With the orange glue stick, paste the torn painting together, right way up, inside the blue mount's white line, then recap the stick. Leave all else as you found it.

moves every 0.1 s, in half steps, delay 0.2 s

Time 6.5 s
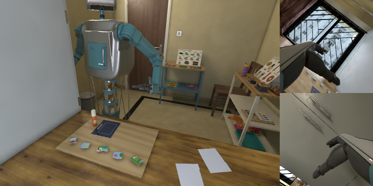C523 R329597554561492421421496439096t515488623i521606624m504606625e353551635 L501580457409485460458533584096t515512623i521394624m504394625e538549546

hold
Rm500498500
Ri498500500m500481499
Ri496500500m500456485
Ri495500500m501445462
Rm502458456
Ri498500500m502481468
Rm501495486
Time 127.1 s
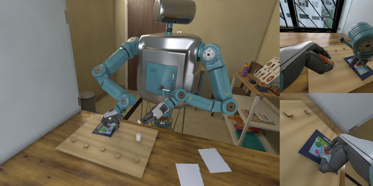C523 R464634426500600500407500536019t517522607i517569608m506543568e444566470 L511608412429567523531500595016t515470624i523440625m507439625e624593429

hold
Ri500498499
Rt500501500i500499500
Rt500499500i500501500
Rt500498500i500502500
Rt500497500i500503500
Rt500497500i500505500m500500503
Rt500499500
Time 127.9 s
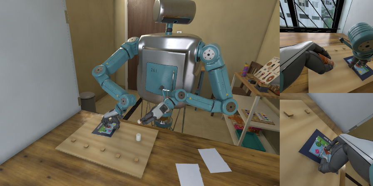C523 R464634426500600500407500536021t517521607i517570608m506543568e444566470 L511608412429567523531500595016t515470624i523440625m507439625e624593429

Ri499503500
hold
R500498500
R500496500t500505500i500495500m500500504
Ri501489500
Ri501494500
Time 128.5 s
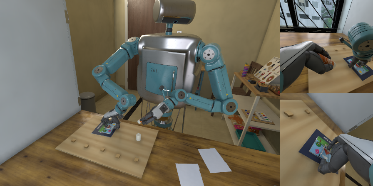C523 R464634426500600500407500536024t517520607i516575608m506543571e444566470 L511608412429567523531500595016t515470624i523440625m507439625e624593429

Rt501503500i501494500
hold
hold
Rt500502500
Rt500503500
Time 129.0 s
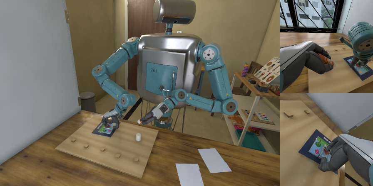C523 R464634426500600500407500537014t517526607i518565608m506543574e444566470 L511608412429567523531500595016t515470624i523440625m507439625e624593429

Lt504477492i499511496m499512495
Rt500500499i500498499
Rt500500499i500500499
R500504500t500501500
R500508500
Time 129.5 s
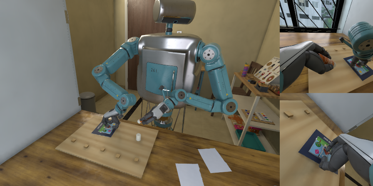C523 R464634426500600500407500536010t517528606i518563608m506543574e444566470 L511608412429567523531500595016t516470624i524440625m506439625e624593429

R500510500
R498508499
hold
Ri500500501
R499506502
Rt501501500
Ri500500502
Ri499500502
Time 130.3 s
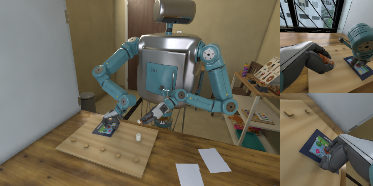C523 R464635426500600500407500537009t518530606i518564607m506543574e445567470 L511608412429567523531500595016t517470624i525440625m506439625e624593429

Lt501477492m499511495
R500500500t500500501
R500490500
R500476500
R500462500
R500456500t500500499i500500499e486476493
R500458500e485466486
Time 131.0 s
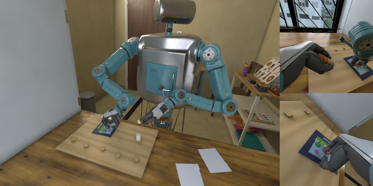C523 R464633426500600500407500536009t518530607i517564609m506543574e444566470 L511608412429567523531500595016t516470624i525440625m506439625e624593429

R497472501502500501500e488472488
R499488502
hold
hold
R501488498e495486496
